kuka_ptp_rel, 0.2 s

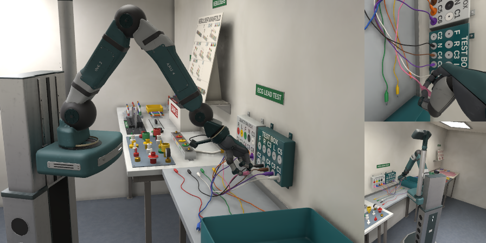R joints -5 26 122 -12 -58, 602 24 153, 37 -48 -79, 66 73 -14, 0, tips 16 36 105, 19 56 108, 6 45 63. Torso joints 673. Base. Camera 652 -1091 575, -21 95 -22, 98 22 0

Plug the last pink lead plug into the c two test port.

PTP_REL {A1 -1.28, A2 -5.95, A3 -1.11, A4 11.30, A5 -5.06}
GRIP(0.3)
SET_index({index_x 0.3, index_y -0.8, index_z -0.9})
